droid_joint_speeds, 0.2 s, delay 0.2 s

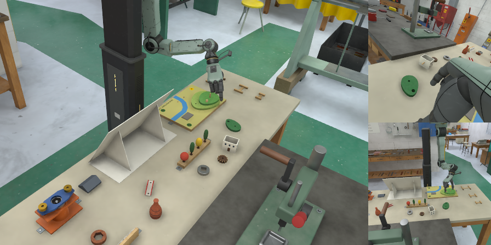R joints 70 -1 108 -37 -79 81, 136 -501 129, 11 -32 -94, -84 -54 9, 60, tips 20 2 149, 20 111 150, 8 52 89, -13 48 80. Torso joints 808. Base. Camera -1216 -1277 1121, 63 47 -62, 64 -76 8

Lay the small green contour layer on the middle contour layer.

[-0.07, 0.21, -0.27, -0.26, -0.22, 0.73, 0.48, 0.000, 0.000, 0.000, 0.000, 0.000, 0.000, 0.000, 0.000, 0.000, 0.000, 0.000, 0.000, 0.000, 0.000, 0.000, 0.00]
